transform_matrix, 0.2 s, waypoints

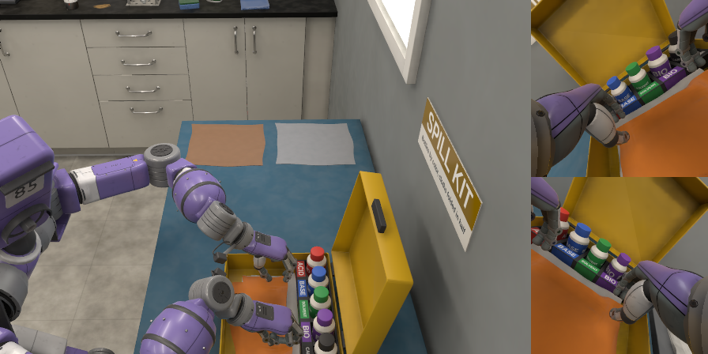R 669 -92 856, 17 0 -99, 99 1 17, 25, tips 15 27 125, 24 67 125, 6 67 125, -10 40 66. L 667 88 855, 17 1 -99, -99 -1 -17, 26, tips 15 -27 124, 23 -67 126, 6 -67 125, -10 -40 66. Base. Camera 635 -766 1838, 0 78 -62, 100 -1 0
right matrix: -0.010 0.985 0.172 0.669 1.000 0.009 0.005 -0.092 0.003 0.172 -0.985 0.856; gripper: 0.025; thumb: 0.015 0.027 0.125; index: 0.024 0.067 0.125; middle: 0.006 0.067 0.125; ring: -0.010 0.040 0.066
left matrix: 0.009 -0.985 0.171 0.667 -1.000 -0.008 0.009 0.088 -0.007 -0.171 -0.985 0.855; gripper: 0.026; thumb: 0.015 -0.027 0.124; index: 0.023 -0.067 0.126; middle: 0.006 -0.067 0.125; ring: -0.010 -0.040 0.066
base: 0.000 0.000 0.000

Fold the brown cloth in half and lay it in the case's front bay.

right matrix: -0.010 0.987 0.163 0.655 1.000 0.009 0.005 -0.093 0.003 0.163 -0.987 0.890; gripper: 0.042; thumb: 0.015 0.016 0.125; index: 0.024 0.078 0.125; middle: 0.006 0.078 0.125
left matrix: 0.009 -0.987 0.163 0.653 -1.000 -0.008 0.008 0.089 -0.007 -0.164 -0.987 0.890; gripper: 0.042; thumb: 0.015 -0.015 0.124; index: 0.023 -0.078 0.126; middle: 0.006 -0.078 0.125; ring: -0.010 -0.040 0.065
